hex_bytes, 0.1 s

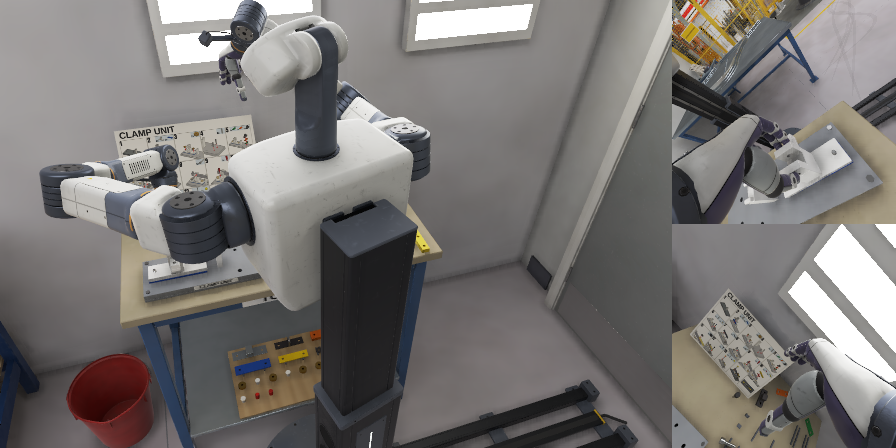R -260 554 1235, 0 100 0, -54 0 84, 96, tips 15 -12 123, 21 106 124, 4 106 125, -13 107 122, -28 104 102. L -425 883 990, 1 100 0, -30 0 95, 39, tips 15 -18 124, 24 -71 125, 6 -71 126, -10 -43 56, -22 -42 51. Base. Camera 1015, 1 63 77, 100 -2 0

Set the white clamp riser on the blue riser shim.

800800800800800800000800800800800800800800800800800800800800800800800800800800800800BAA7FE84F80D8007DA80D7FE7CD80C800800800800800800800800800
